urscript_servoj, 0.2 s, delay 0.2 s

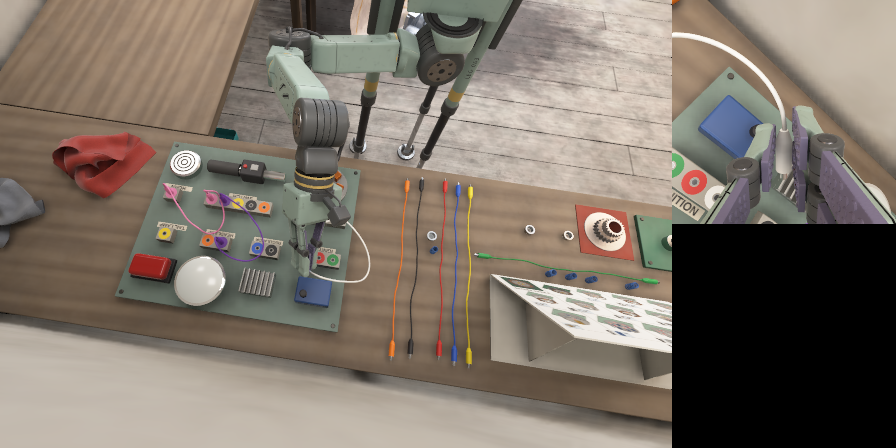R joints 79 93 -62 102 -99 79 -18, 788 -241 183, 67 -2 -75, 49 -75 45, 11. Torso joints 566. Base. Camera 932 -192 772, -35 -1 -94, -12 99 4
servoj([1.3835, 1.6215, -1.0795, 1.7874, -1.7212, 1.3776, -0.3117])
rq_move(231)
set_torso([0.566])
set_base([0.000, 0.000, 0.0000])

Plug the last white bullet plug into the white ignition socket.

servoj([1.4505, 1.4759, -1.1308, 1.8836, -1.8469, 1.3196, 0.1885])
rq_move(237)
